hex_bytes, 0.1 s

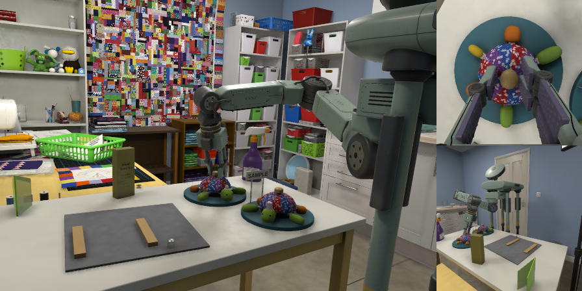R 7 277 1071, 16 94 30, 90 -1 -44, 31. Base. Camera 365, 1 18 98, 100 -5 0

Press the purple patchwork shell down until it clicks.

7FB8027E88077F4809B19800800800
